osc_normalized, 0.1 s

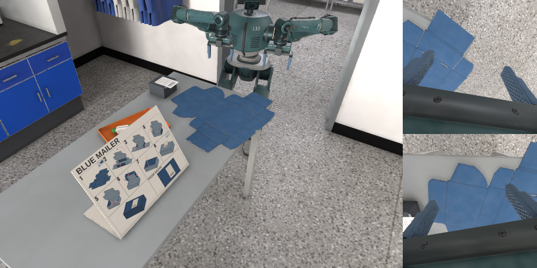R 409 -78 211, 0 0 -100, 0 100 0, 110. L 425 224 217, 0 0 -100, 0 100 0, 110. Base. Camera 1872 288 964, -72 -23 -66, -31 95 0

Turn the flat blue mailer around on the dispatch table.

[0.000, 0.000, 0.000, 0.000, 0.000, 0.000, -1.00, 0.000, 0.000, 0.000, 0.000, 0.000, 0.000, -1.00, 0.154, -0.061, 0.040]
